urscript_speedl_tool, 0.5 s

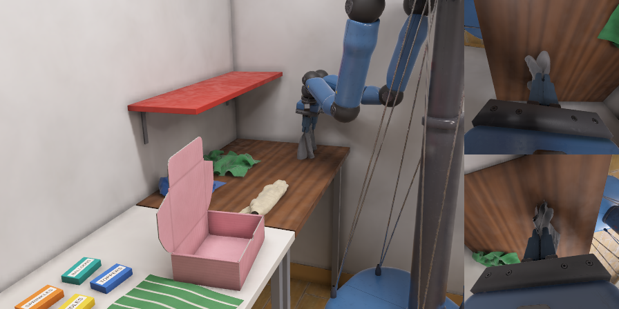R 343 515 1964, -17 98 -4, 90 14 -42, 7. L 300 501 1871, -8 98 15, -90 -14 42, 4. Base. Camera 642, -1 31 95, 100 5 0

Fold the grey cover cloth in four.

speedl(in_tool([0.001, 0.060, 0.013, 0.03, -0.01, 0.00]), a=5) # right
rq_move(242) # right
speedl(in_tool([0.001, -0.064, 0.013, -0.02, 0.00, -0.01]), a=5) # left
rq_move(247) # left
set_base([0.000, 0.000, 0.000])
